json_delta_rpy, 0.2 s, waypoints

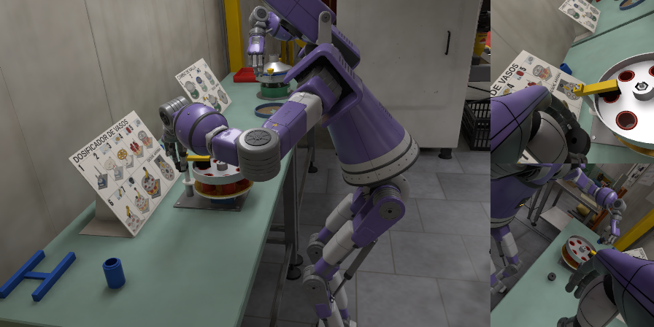R 330 -326 332, 0 0 -100, 0 100 0, 36, tips 15 21 124, 24 72 125, 6 72 125, -10 40 66. L 470 243 193, 1 0 -100, -60 80 0, 31, tips 15 -21 124, 24 -68 125, 6 -67 125, -10 -42 56. Base. Camera -14 1273 713, 24 -87 -43, -97 -23 -8

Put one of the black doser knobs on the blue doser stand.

{"right": {"position": {"x": 0.3, "y": -0.1, "z": -0.4}, "rotation": {"roll": 0.1, "pitch": 0.0, "yaw": 0.0}, "thumb": {"thumb_x": -0.1, "thumb_y": 0.3, "thumb_z": 0.0}, "ring": {"ring_x": 0.0, "ring_y": 0.0, "ring_z": 0.1}}, "left": {"position": {"x": 17.8, "y": -51.1, "z": 21.0}, "rotation": {"roll": 0.0, "pitch": 0.0, "yaw": 3.0}, "grip": 0.18, "thumb": {"thumb_x": 1.7, "thumb_y": -14.8, "thumb_z": -2.9}, "index": {"index_x": -1.1, "index_y": 8.9, "index_z": -2.0}, "middle": {"middle_x": -0.2, "middle_y": 5.7, "middle_z": -1.9}, "ring": {"ring_x": 0.0, "ring_y": 0.7, "ring_z": 0.4}}, "base": {"forward": -0.1, "left": 0.2, "turn_left": 0.0}}
